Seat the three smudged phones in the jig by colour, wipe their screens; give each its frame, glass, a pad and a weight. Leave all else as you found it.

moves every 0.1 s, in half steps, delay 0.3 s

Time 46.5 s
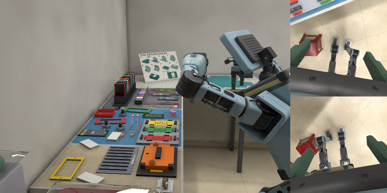C515 R637593667499600501565500576110e691557719 L572601630500600500565500576110e548562558

hold
R500496500e493508504 L500496500e497506503
R500484500e478518510 L502484499e491516511
R500472500e468518511 L500472500e490514515
R500460500e469508506 L500460500e492502517
R501450498501500502500e469498502 L500450500501500502500e496492516
R501442498e472490497 L502442499e500484516
R500454500e478486496 L500452500e501482512
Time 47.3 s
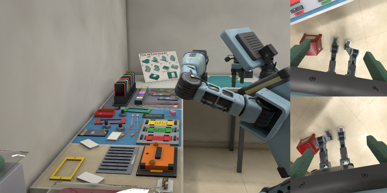C515 R638589667499600501565500576110e687560720 L573596630500600500565500576110e547564560

R500460500e486482495 L500460500e502478508
R500462500e488478495 L500462500e503476503
R502462499e493474496 L501460498e503474503
R499456498e498464494 L500454500e505468503
R500454500e504456493 L500454500e507466502
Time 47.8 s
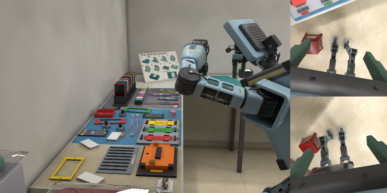C515 R638575667498600501565500576110e681557720 L573583630499600500565500576110e546559563

R500454500e508454492 L500454500e509466502
R500460500502500501500e508458492 L502460499e509470502
R500460500e508460492 L500462500e511470501
R500462500500500500500e514458490 L498464501e512466497
R498476501498500499500e517466493 L498478501e512468492
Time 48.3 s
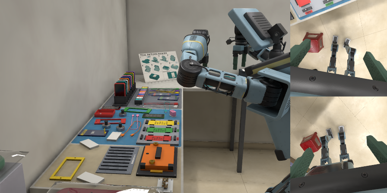C515 R638563667498600501565500576110e682547718 L573571630499600500565500576110e548550564

R497494503e512484497 L499496502499500498500e509482494
R497502503499500498500 L497504503e502498499
R499504502499500498500
L499496498500500500500
hold
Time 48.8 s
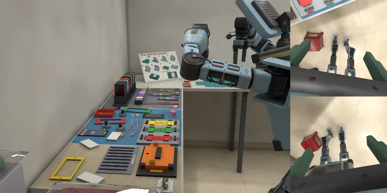C515 R638557667499600501565500576110e685538716 L573565630500600500565500576110e551543563

hold
R488516524500510500500e520494505 L468498504e501484489
R472538551500520500500e540490510 L434496508e503466479
R460554573500526500500e548482510 L405492509e505456472
R455560580500530500500e541480507 L395492510e509454481
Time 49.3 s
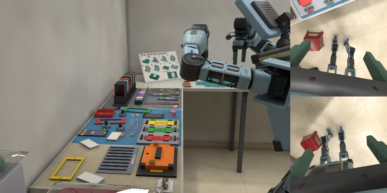C515 R637558668499600501566500575110e684539717 L572565630500600500565500576110e551544564

R453562587498534501500e526498505 L387490510e511452495
R455560585498532501500 L387492512e517454508
R461552571501526502500 L385492512e517468524
R470538551502520501500 L389490511501500504500e516484537
R484518527 L409490510
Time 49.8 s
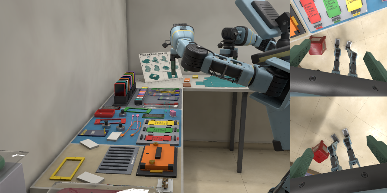C515 R626573688500600499584500555110e694536719 L545564633501600499565500576110e552533559

L436494507
L468500504
L488500501
hold
hold
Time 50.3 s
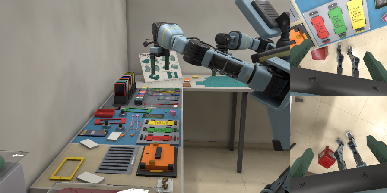C515 R621580698500600500589500545110e693540719 L522562635500600500565500576110e556529569

hold
R500500500 B504497504
B512493511
B521488519
B529483526
B537479533
